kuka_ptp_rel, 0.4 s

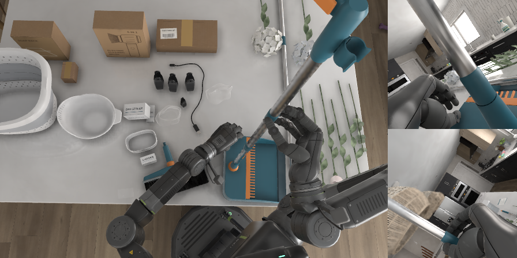R joints 20 137 62 132 -100 102 -2, 230 -243 1591, 98 8 18, 7 -100 3, 16, tips 15 30 125, 21 61 126, 4 60 126, -13 60 122, -28 56 109. L joints 69 -5 -91 84 92 -17 -19, 299 -322 1028, -11 -58 -81, 2 81 -58, 8, tips 15 -36 124, 21 -58 126, 3 -59 125, -13 -59 122, -27 -61 109. Torso joints 376. Camera 202 10 2171, 19 -20 -96, -70 -72 1

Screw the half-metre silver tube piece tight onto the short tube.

R: GRIP(21.7)
R: SET_thumb({thumb_x -0.3, thumb_y -10.5, thumb_z 2.0})
R: SET_index({index_x 0.1, index_y 7.8, index_z 1.3})
R: SET_middle({middle_x -0.1, middle_y 5.9, middle_z 0.8})
R: SET_ring({ring_x -0.2, ring_y 5.5, ring_z 0.7})
R: SET_little({little_x 0.0, little_y 4.3, little_z 0.1})
L: PTP_REL {A1 -0.02, A2 0.00, A3 0.03, A4 -0.03, A5 0.06, A6 -0.03, A7 -0.08}
L: GRIP(17.4)
L: SET_thumb({thumb_x -0.9, thumb_y -0.2, thumb_z 1.1})
